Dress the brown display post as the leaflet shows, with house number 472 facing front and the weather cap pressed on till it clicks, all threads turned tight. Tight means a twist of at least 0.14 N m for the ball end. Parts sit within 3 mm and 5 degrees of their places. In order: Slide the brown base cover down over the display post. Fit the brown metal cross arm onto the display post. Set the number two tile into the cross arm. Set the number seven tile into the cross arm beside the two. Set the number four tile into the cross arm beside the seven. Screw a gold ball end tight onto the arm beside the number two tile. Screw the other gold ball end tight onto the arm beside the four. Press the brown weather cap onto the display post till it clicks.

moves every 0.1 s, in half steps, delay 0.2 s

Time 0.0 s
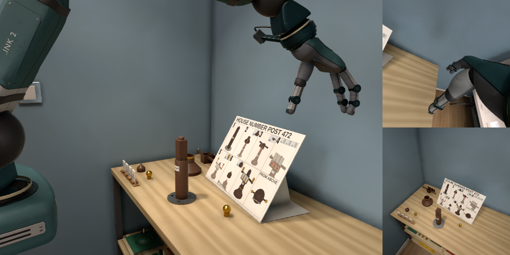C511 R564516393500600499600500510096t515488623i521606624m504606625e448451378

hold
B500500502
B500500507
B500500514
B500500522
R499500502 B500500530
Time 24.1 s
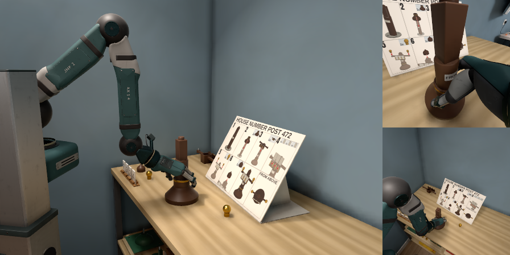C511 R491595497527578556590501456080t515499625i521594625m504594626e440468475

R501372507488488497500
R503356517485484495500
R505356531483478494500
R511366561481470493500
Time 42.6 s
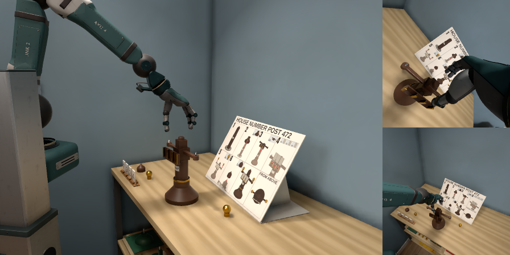C511 R489545495508599486587500549074t515500625i520595626m504582623e392442464

Rm501492477
Ri498501499m501498490
Rt500499500m501499496
hold
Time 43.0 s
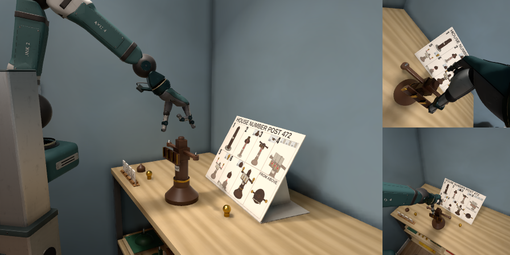C511 R489545495508599486587500549071t516488623i517605624m505545578e392442464

hold
B491500500
B477500500
B462500500
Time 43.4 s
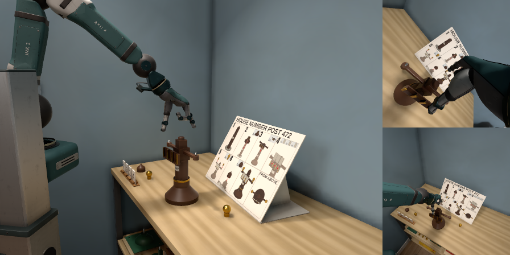C511 R489545495508599486587500549072t515487623i515605623m506544574e392442464

B456500499
B460500499
B474500500
hold
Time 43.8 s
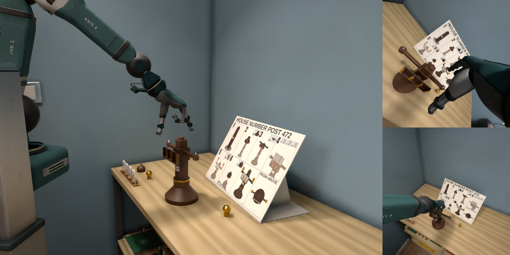C511 R486545479508599486587500549072t515488623i515605623m506544574e390442451

hold
hold
hold
hold
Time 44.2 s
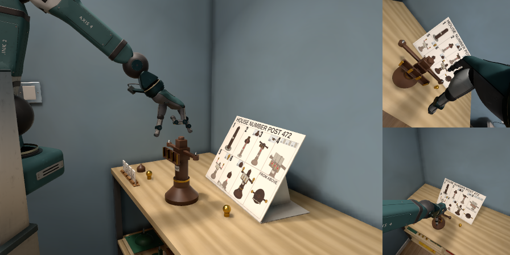C511 R486545476508599486587500549072t515488623i515605623m506544574e389442445

hold
hold
hold
hold
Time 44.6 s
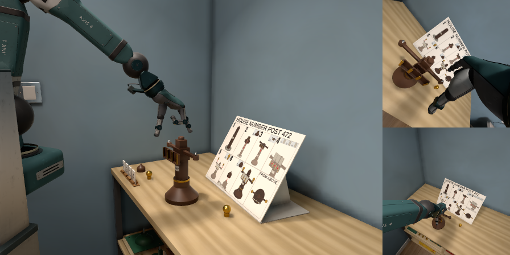C511 R486545476508599486587500549072t515488623i515605623m506544574e389442445

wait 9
R498500504500500500500t499503501i500498501
R484502519504500500500t499514501i500481502
R467504542508500502500t500513501i500482502
R445514569514500502500t500512500i500487500
